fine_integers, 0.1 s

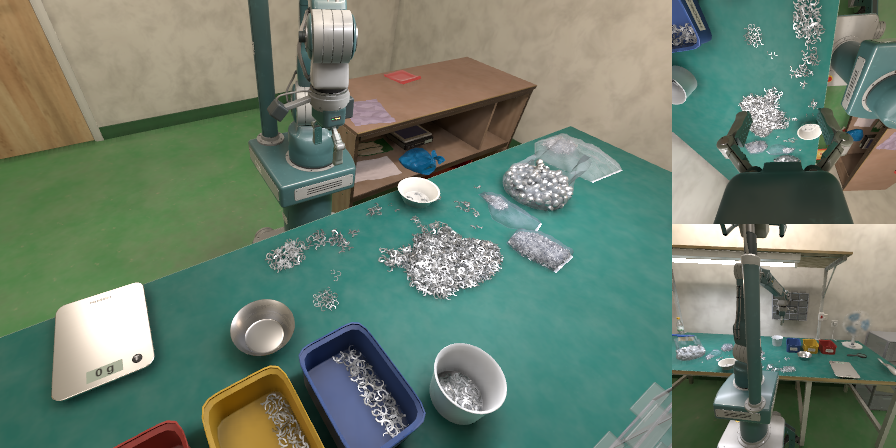R -117 -348 327, 0 0 -100, 0 100 0, 70. Camera -390 -857 680, 38 63 -68, 88 -47 5
-11666,-34848,32726,-21,-31416,3,6982

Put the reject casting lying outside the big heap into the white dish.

-7897,-34495,31700,-12,-31416,24,6985
